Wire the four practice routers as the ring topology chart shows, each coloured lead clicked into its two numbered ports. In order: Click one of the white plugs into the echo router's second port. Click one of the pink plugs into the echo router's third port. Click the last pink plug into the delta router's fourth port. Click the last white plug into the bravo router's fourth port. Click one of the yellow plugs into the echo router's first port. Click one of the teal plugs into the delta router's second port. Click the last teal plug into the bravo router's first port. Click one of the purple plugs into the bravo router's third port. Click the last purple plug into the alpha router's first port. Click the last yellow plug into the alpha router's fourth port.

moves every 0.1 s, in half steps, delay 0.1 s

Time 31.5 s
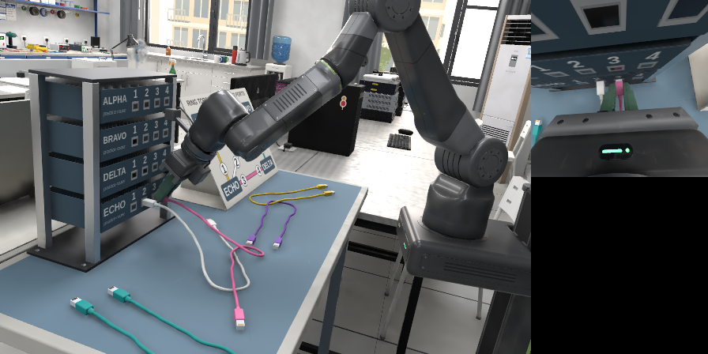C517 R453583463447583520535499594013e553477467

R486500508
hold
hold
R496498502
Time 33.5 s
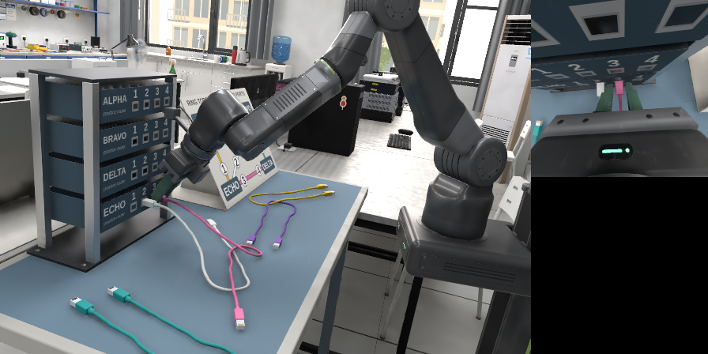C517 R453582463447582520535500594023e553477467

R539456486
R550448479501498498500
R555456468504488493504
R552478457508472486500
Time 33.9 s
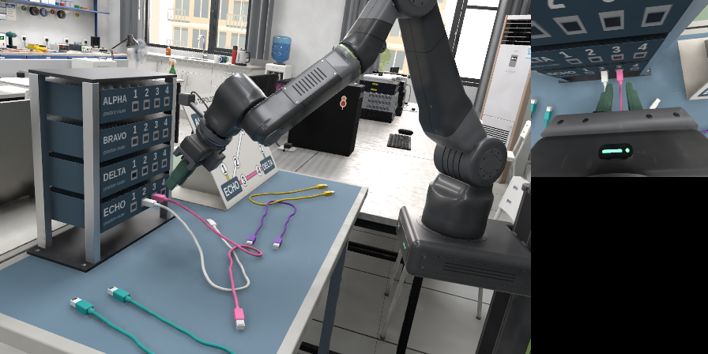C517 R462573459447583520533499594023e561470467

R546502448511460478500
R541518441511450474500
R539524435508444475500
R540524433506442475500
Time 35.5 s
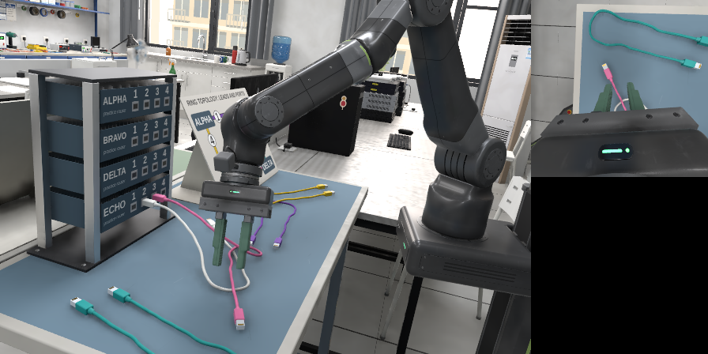C517 R495588402499590457401505512027e563474455

R528534458475454506500
R521522473481468505500
R511510486488482504500
R505504496495492501500
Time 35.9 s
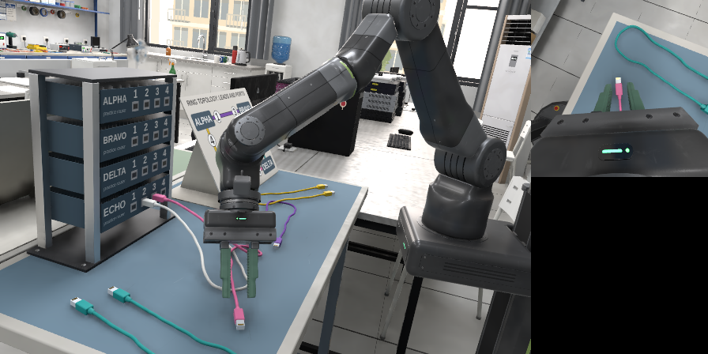C517 R500594394511583445402500481027e557480452

hold
hold
hold
R505506503500504500500
R504514505
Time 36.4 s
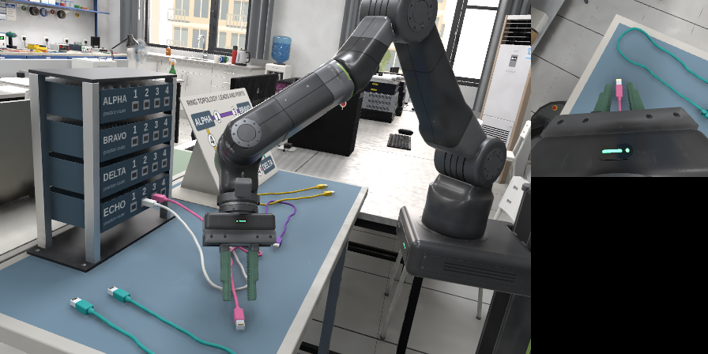C517 R500595393512582444402500479027e556481452

R504524505500504500500
R502530504
R502524504500502500500
R502512504
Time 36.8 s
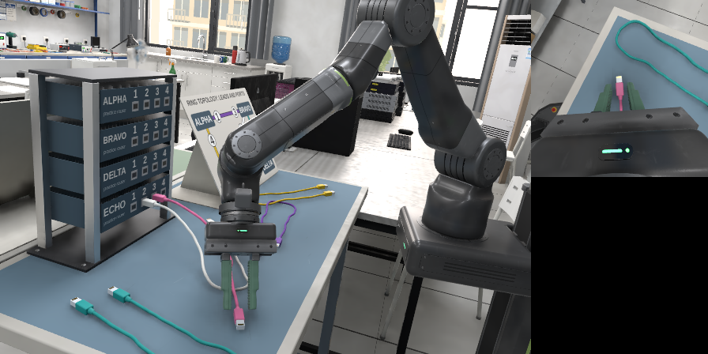C517 R501600394510582444402500482027e555483451

hold
hold
R502498501500500500473
hold
hold
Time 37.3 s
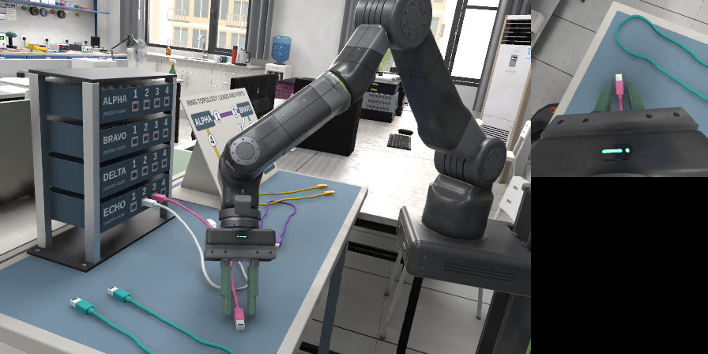C517 R501602394510582444402500483027e554484451

hold
hold
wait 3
R502488501
R502474501
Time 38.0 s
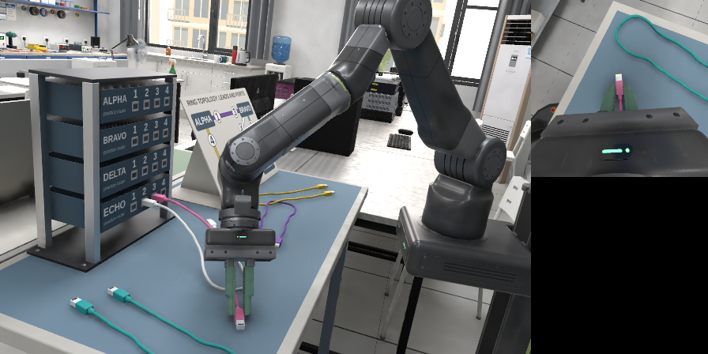C517 R501602394510582444402500483013e554484451

R501454503499504502500
R496438507499512502500
R486430512500526500500
R475428518500540500500
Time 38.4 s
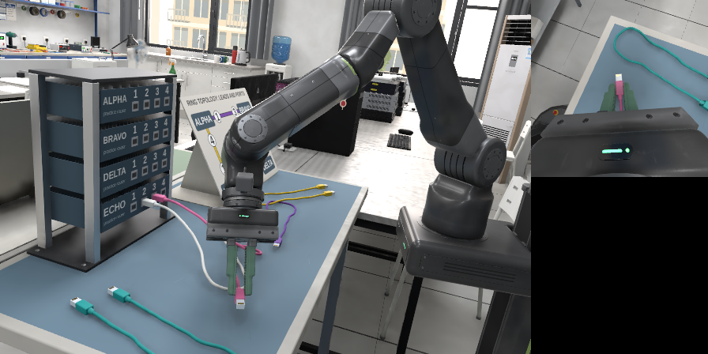C517 R500591395506582443401500489013e558479453

R468430522500552500500
R463432527500560500500
R462434528500562500500
R461436533499564502500
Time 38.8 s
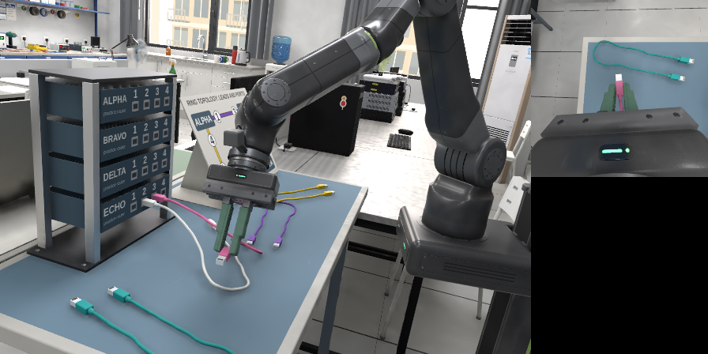C517 R492577400484582445404500529013e567469459

R461444537499564502500
R462452543500564500500
R464460548500566500500
R463464553502566501500
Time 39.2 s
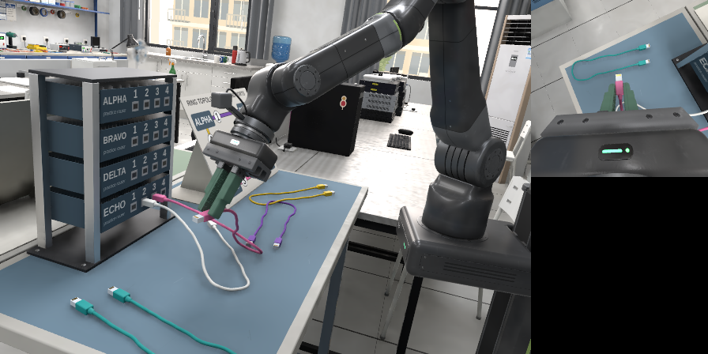C517 R483565408460582458428501570013e575462461

R464466555502566501500
R466468556499566502500
R468472560499564502500
R471474567502562501500
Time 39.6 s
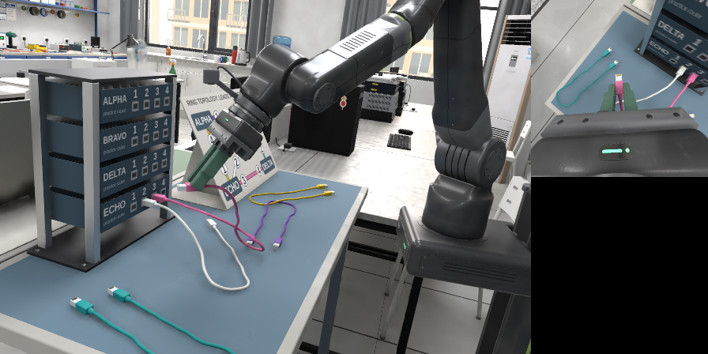C517 R476558419445582482469501595013e578461462

R477480580502556501500
R483488593500550500500
R490496606500544500500
R493504612500540500500
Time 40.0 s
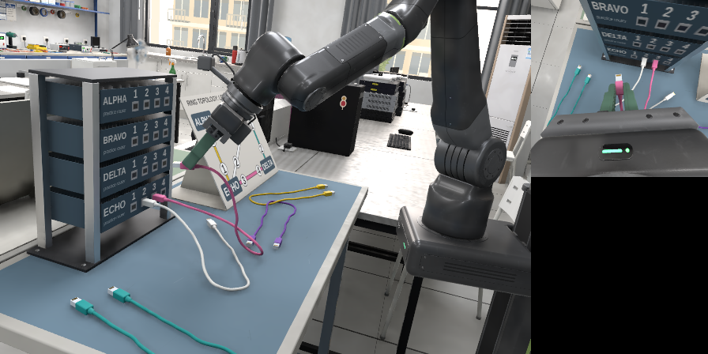C517 R471555437443582505509501600013e577460465

R496512610501534503500
R496520603502526504500
R488528589501516505500
R478536571500510504500
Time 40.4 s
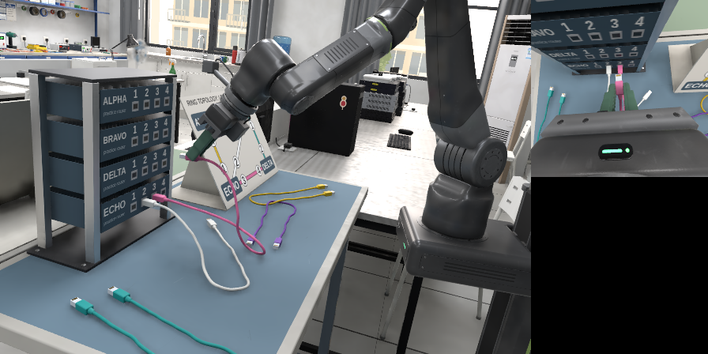C517 R469559460444581518531500595013e575460471

R471536548
R469528528
R477518514
R490510505502500501500
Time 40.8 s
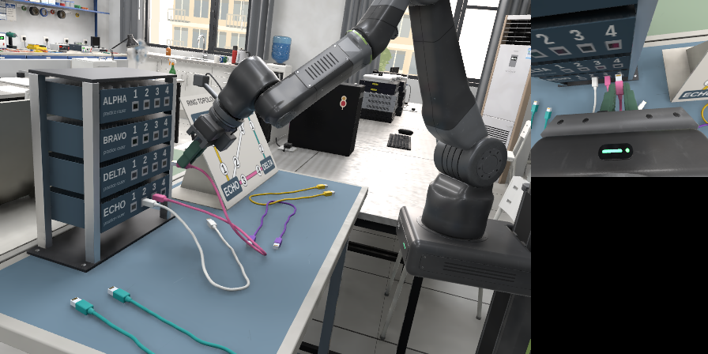C517 R463566469443580520534501594013e567463473

hold
hold
hold
R501498503
R495496504498502499500
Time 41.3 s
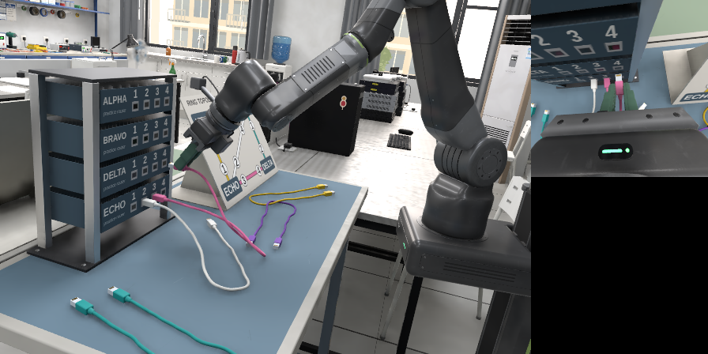C517 R462567469443580520534500594013e566465473

R492496505
R492496505498502499500
R492496505
R491496506
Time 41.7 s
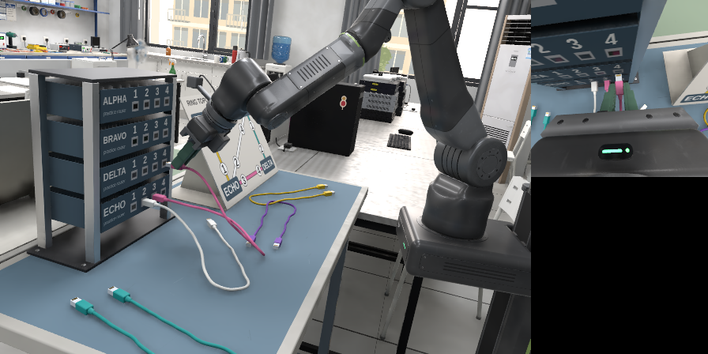C517 R460567470444580520535501594013e565465473

R491498506
R492500505
R491498504
R490498505
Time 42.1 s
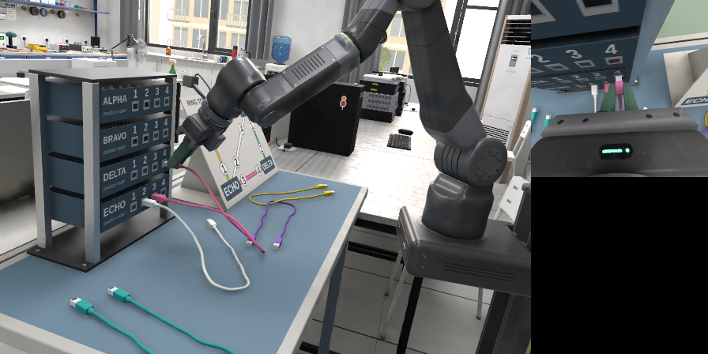C517 R458567471444580520535501593013e563466473

R489498507
R489498507
R486498508
R483498508
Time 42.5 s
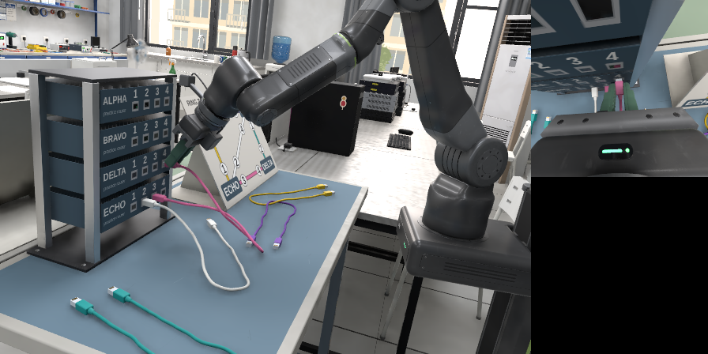C517 R456567471445581520535501594013e562467474

R486498508
hold
R487498506
hold
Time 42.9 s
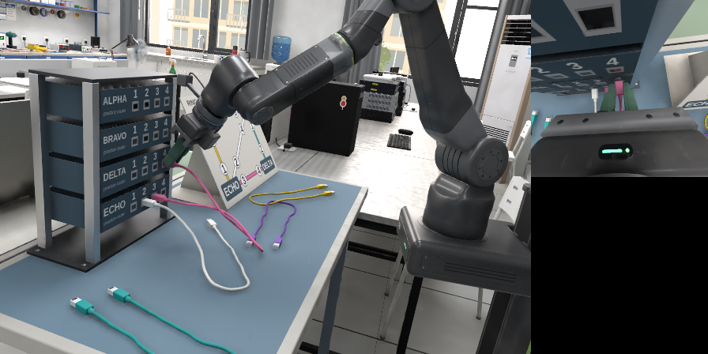C517 R455567472445581520535501594013e561468474

hold
R495498504
R503498502
R504496500
hold
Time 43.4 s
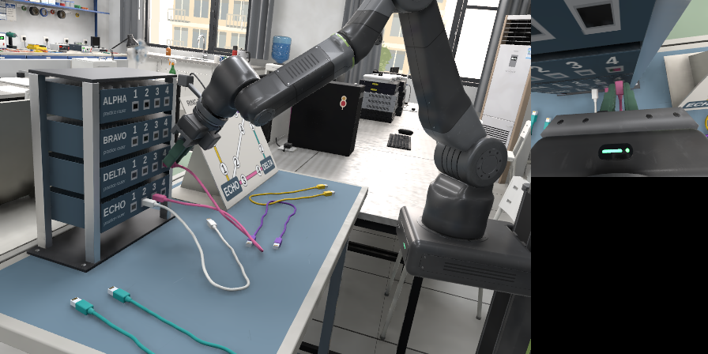C517 R456567472444581520535502594013e562467474

R503496502
hold
R503496502500500500515
R503496502500500500510
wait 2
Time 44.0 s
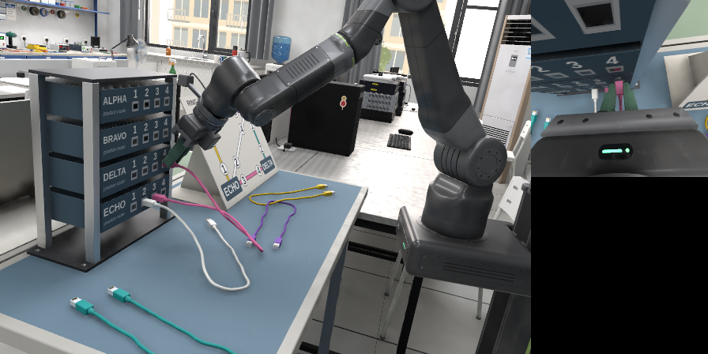C517 R456567472444581520535501594014e562467474

hold
hold
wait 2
R501498503
R502496501
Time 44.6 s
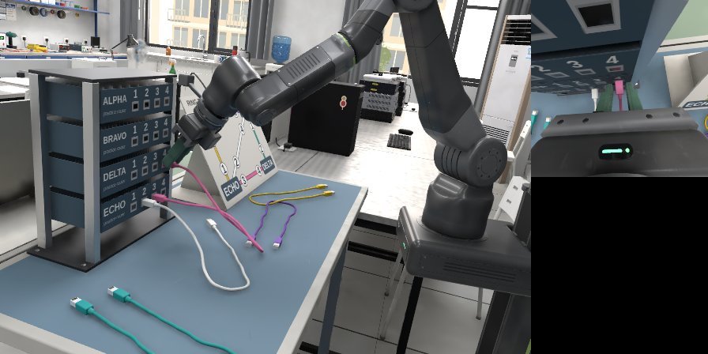C517 R456566472444581520535501594023e562467474

R506492501
R518478497
R531464491
R547454489
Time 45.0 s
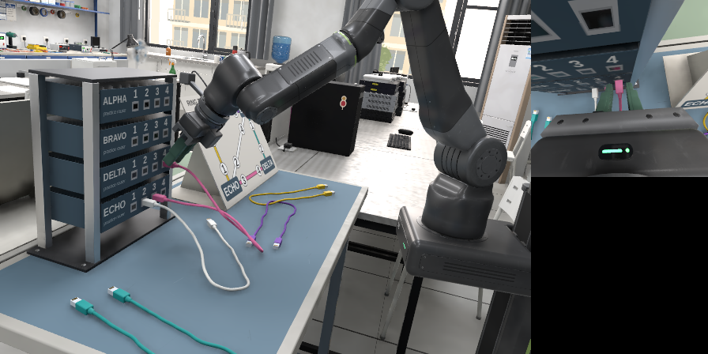C517 R457565471444581520535501594023e564466474

R556452497500504500515
R559472522500512500500
R555502548501518498500
R551534571501522498500
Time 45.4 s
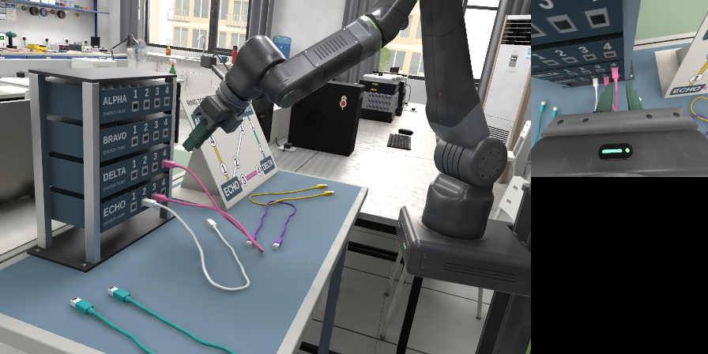C517 R468556471445580522539501592023e574459476

R546554582502526497500
R541572574501526494500
R538584553501524494500
R529592522500518496500
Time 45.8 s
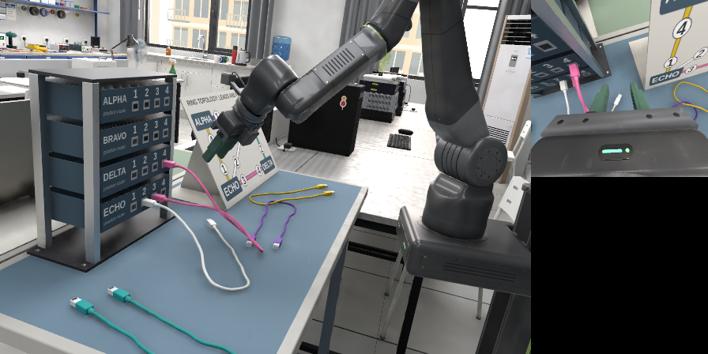C517 R478567487452582532555499584038e573459479

R518592494499512497500
R505584465500506500500
R495570446498502503500
R493548446
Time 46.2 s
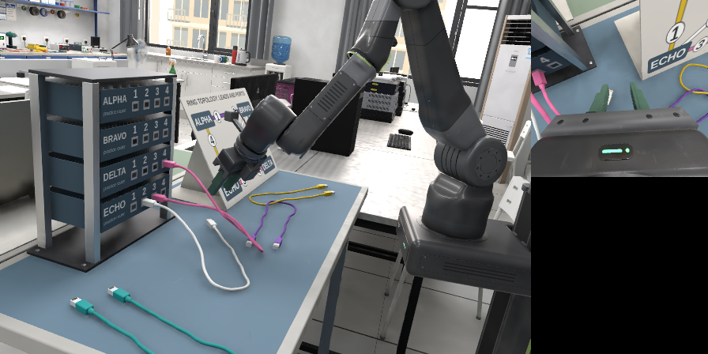C517 R481587486457582537563498578038e562467475

R494528464498498503500
R497512482
hold
hold
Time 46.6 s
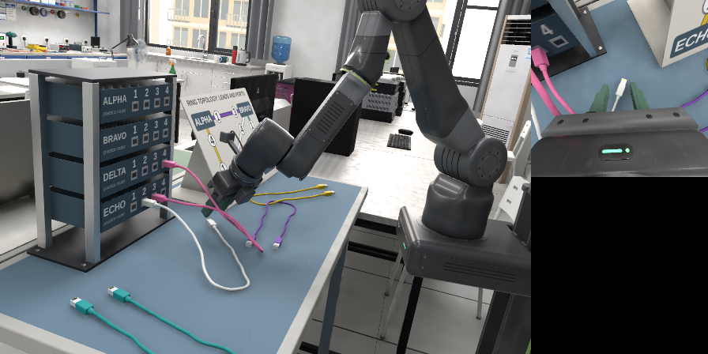C517 R480595478455582536562500578038e557473470

hold
R502506501
R503516502
R503526502
R503530502
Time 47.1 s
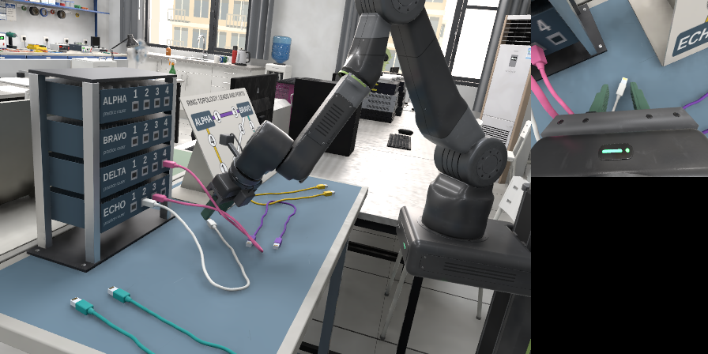C517 R480596478455582536562500578038e556474470

R503524502
R503512502
R503504502
hold
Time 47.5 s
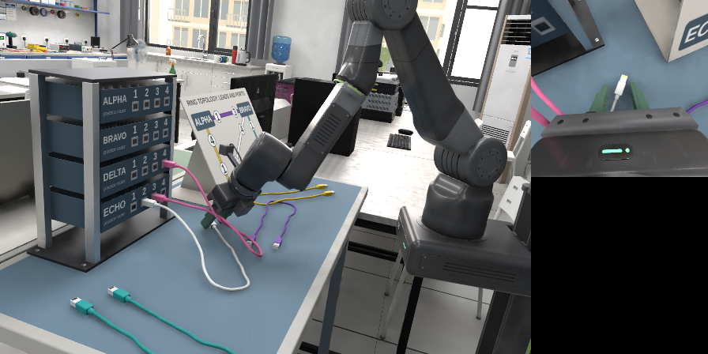C517 R480601478455582536562500578038e553477469

hold
R502498501498500499462
hold
R502498501
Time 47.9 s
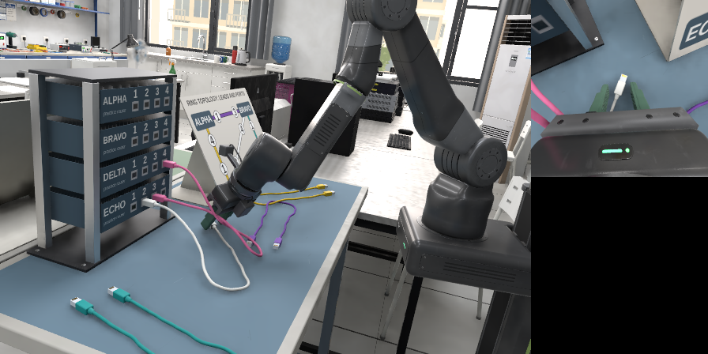C517 R480602478455582535562500578038e552477469

hold
hold
hold
hold
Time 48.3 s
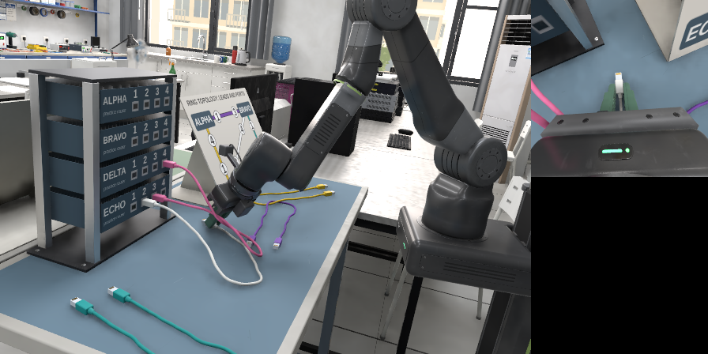C517 R480602478455582535562500578013e552477469

hold
R502488501
R503472502
R508450502499498502500
R512430503
R526416504502494501500
